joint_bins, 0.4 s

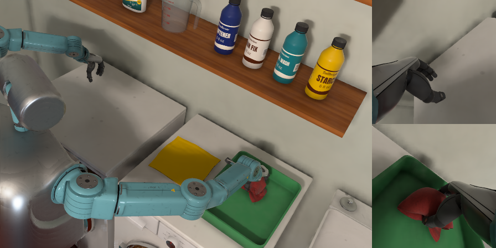R joints 85 48 -85 44 76 -41 18, 677 -518 877, 5 -2 -100, 96 -29 5, 52, tips 16 15 124, 21 82 126, 4 81 125. L joints 119 47 -121 86 74 -50 56, 641 317 976, 1 0 -100, -99 -14 0, 46, tips 15 -17 125, 21 -77 125, 4 -78 125. Torso joints 270. Base. Camera -302 -706 1982, 65 36 -67, 58 -80 14

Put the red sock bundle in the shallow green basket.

129 129 124 130 129 129 130 131 128 128 128 128 128 128 128 127 128 128 128 128 128 128 128 128 122 128 128 128 128 128 128 128 128 128 128 128 128 128
